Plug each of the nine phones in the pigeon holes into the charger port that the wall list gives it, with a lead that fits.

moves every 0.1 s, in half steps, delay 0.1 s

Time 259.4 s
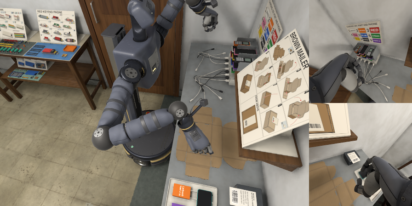C551 R542689343531594514542500409013t517528606i517567608m506543574r490540566l478539560e439662340 L564634476512598484422500437000t517460606i519448608m507456568r490459561l479460555e542595548

L494480465500510498500t500499499
L496488482498506500500
L499496496
hold
hold
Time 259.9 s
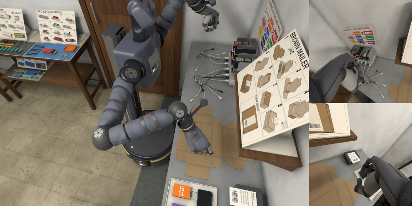C551 R542689343531594514542500409013t517528606i517567608m506543574r490540566l478539560e439662340 L563630470512598483418500442000t517460606i519448607m507456568r490459560l479460555e542593543

B498500500
B491500500
B479500500
Lt501498499 B466500500
B455500500
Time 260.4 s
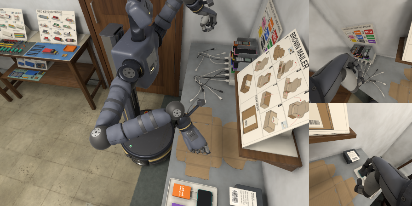C551 R538690344531594515542501409013t517528606i517567608m506543574r490540566l478539560e435662342 L558631471511598483418499442000t517460606i519448607m507456568r490459560l479460555e538593544

B446500500
Lt500498499 B440500500
B437500500
B437500500
B440500500
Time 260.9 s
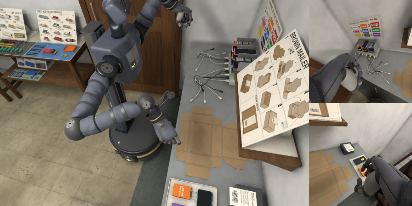C551 R508689356531594514542500409013t517528606i517567608m506543574r490540566l478539560e408662352 L528630482512598483418499442000t517460606i519448607m507456568r490459560l479460555e511593554

B446500500
B455500500
B466500500
B479500500
hold
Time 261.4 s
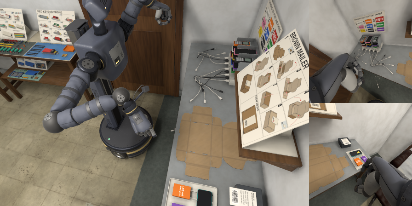C551 R484689364532594514542500409013t517528606i517567608m506543574r490540566l478539560e383662361 L504630491512598482418500442000t517460606i519448607m507456568r490459560l479460555e486593564

hold
B500500500
R502502500 L502502500
R494504501e500506500 L494504501e500506500
R496510501e500514500 L494512501e500514500
